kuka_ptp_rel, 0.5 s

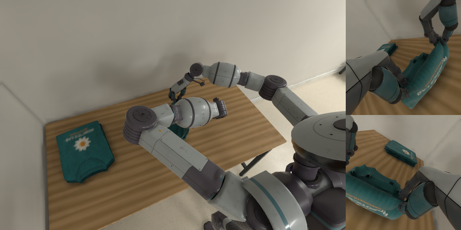R joints 106 17 -84 68 111 -57 -46, 821 135 153, -3 11 -99, 5 99 11, 0, tips 22 47 152, 31 67 154, 7 65 154. L joints 127 34 -114 125 62 -107 149, 617 147 153, 9 9 -99, -52 -84 -13, 3, tips 22 -44 154, 28 -66 155, 6 -67 154. Torso joints 449. Base. Camera 99 501 1080, 53 -26 -81, -40 -92 3

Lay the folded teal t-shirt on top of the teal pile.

R: PTP_REL {A1 0.17, A2 -0.27, A3 0.18, A4 -0.17, A5 -0.10, A6 -0.19, A7 0.23}
L: PTP_REL {A1 0.28, A2 0.57, A3 0.12, A4 0.44, A5 -0.19, A6 0.17, A7 -0.55}
L: GRIP(0.0)
